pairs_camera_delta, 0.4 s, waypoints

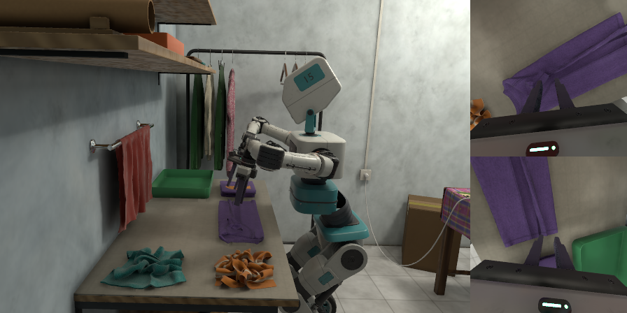R -15 148 1886, -33 92 20, -90 -37 23, 28. L 15 198 1616, -23 95 20, 32 -12 94, 32. Base. Camera 1349, 3 -98 -20

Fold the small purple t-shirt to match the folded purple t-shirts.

R: position x=+66 y=+8 z=+3 rotation rx=-7.0 ry=+24.7 rz=+3.2 | L: position x=-45 y=-8 z=+46 rotation rx=+0.5 ry=-6.1 rz=-6.3 | base forward=+0 left=+0 turn_left=+0.0
